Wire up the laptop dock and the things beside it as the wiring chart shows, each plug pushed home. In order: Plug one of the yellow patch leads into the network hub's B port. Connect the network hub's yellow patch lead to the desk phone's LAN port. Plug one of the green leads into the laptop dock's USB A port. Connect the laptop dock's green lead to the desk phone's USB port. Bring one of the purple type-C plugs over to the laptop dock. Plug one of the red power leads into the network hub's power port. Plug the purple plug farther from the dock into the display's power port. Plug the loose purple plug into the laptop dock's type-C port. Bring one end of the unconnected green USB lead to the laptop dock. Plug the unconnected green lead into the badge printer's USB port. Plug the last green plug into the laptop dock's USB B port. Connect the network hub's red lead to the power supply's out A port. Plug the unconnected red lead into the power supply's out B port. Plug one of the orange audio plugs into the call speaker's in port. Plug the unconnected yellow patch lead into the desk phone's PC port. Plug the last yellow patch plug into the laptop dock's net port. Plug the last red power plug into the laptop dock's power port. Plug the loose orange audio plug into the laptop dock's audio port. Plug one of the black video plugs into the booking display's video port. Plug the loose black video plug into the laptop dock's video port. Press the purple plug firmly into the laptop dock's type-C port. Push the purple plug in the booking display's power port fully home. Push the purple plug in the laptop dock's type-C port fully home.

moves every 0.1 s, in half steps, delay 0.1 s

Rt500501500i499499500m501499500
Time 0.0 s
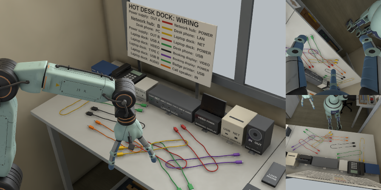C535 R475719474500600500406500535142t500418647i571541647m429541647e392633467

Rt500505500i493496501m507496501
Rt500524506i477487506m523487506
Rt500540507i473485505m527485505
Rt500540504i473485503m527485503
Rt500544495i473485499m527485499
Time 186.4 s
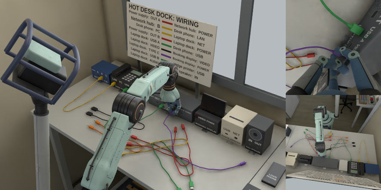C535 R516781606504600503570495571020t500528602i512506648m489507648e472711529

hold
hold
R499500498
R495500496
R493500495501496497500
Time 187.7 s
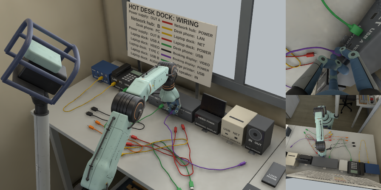C535 R516780607506600504568493573021t500529602i512506648m489507648e471710528

hold
hold
hold
R499500498
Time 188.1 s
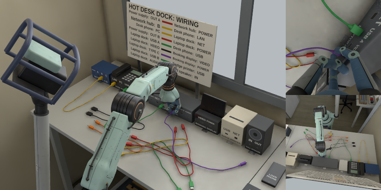C535 R516780606506600504568493573020t500528602i512506648m489507648e471710528

R495500496
R495498496501504497500
R496498498502506496500
R498500501
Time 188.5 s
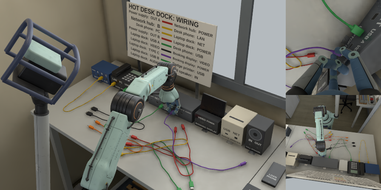C535 R516780606507600504569493572021t500529602i512506648m489507648e471709527

R502500503500502500500
R506500506
R506500506
hold
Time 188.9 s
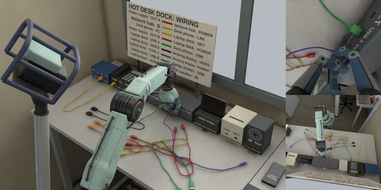C535 R516780607507600505570492571020t500528602i512506648m489507648e471709528

hold
R499500498
R497502495
R497504495
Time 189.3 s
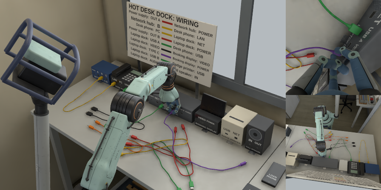C535 R516780607507600504570492571020t500528602i512506648m489507648e471709528

R500506496
R504506500
R504502502
R502500503
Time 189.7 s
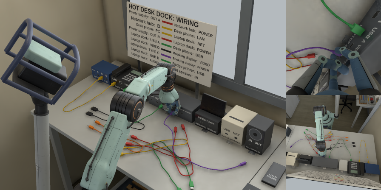C535 R516781606507600505570492571020t500529602i512506648m489507648e471708527

R502500503
hold
hold
hold
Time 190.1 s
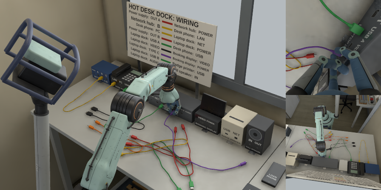C535 R516781606507600504570492571020t500528602i512506648m489507648e471709528

hold
R503500501504500495500
R503500501508498493500
R501500502508496493500
R504500502508496493500
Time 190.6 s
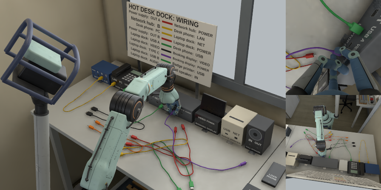C535 R517781606510599507569488571020t500529602i512505648m489506648e470707526

R505500501509492492500
R504502500509486492500
R505502501510484494500
R507500500509486495500
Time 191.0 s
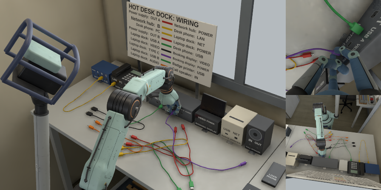C535 R517781606514598514564480574019t500528602i512504647m488505648e468703523

R504500502505498497500
R500500504503510498500
R500500507502514499500
R500500507500516500500
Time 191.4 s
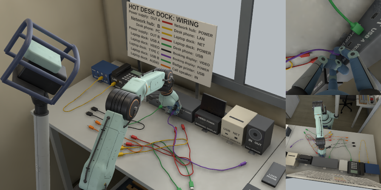C535 R518781606516597518562475575019t500529602i511503647m488504648e468700520

R498502508500516500500
R497502506502516499500
R499500505502516499500
R500500507500514500500
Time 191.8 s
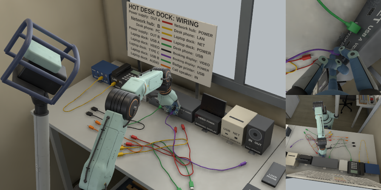C535 R517781607519597516570475567019t500528602i511503647m488504648e467701522

R500502504500504500500
R505502501500492500500
R506500499500484500500
R507500500502484499500
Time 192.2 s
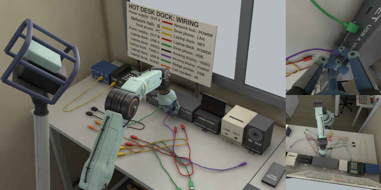C535 R517781607519597516572475565019t500529602i511503647m488504648e467701522

R507500500502484499500
R506502499500484500500
R507502500500484500500
R505500501500486500500
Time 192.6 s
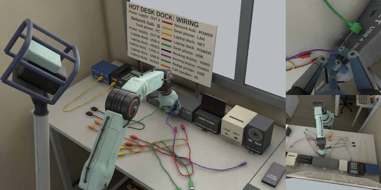C535 R518781607517597518564475573019t500528602i511503647m488504648e468701521

R502500503500498500500
R500500504502512499500
R498502508502518499500
R498500508500518500500
